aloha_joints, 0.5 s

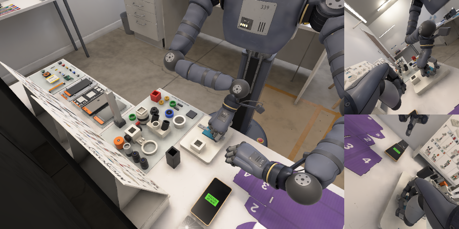R joints 50 7 -90 98 14 -96 93, 444 68 25, -2 -3 -100, 100 -8 -2, 4, tips 18 33 107, 18 60 108, 6 44 67, -10 41 60, -22 40 55. L joints 60 36 -61 55 131 -86 -95, 571 167 147, -11 -49 -87, 18 85 -50, 0, tips 21 -44 80, 18 -47 124, 6 -44 74, -10 -40 66, -22 -39 60. Torso joints 742. Base. Camera 942 232 754, -50 -42 -75, -59 80 -5
[1.039, 0.626, -1.056, 0.959, 2.295, -1.500, -1.655, 0.00, 0.021, -0.044, 0.080, 0.018, -0.047, 0.124, 0.006, -0.044, 0.074, -0.010, -0.040, 0.066, -0.022, -0.039, 0.060, 0.877, 0.116, -1.564, 1.717, 0.242, -1.673, 1.624, 0.04, 0.018, 0.033, 0.107, 0.018, 0.060, 0.108, 0.006, 0.044, 0.067, -0.010, 0.041, 0.060, -0.022, 0.040, 0.055, 0.742, 0.000, 0.000, 0.000]

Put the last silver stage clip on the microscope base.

[1.039, 0.626, -1.056, 0.959, 2.295, -1.500, -1.655, 0.00, 0.022, -0.045, 0.081, 0.017, -0.048, 0.125, 0.006, -0.043, 0.074, -0.010, -0.040, 0.066, -0.022, -0.039, 0.060, 0.876, 0.111, -1.565, 1.707, 0.240, -1.668, 1.623, 0.01, 0.018, 0.035, 0.105, 0.018, 0.057, 0.107, 0.006, 0.044, 0.067, -0.010, 0.041, 0.060, -0.021, 0.040, 0.055, 0.742, 0.000, 0.000, 0.000]
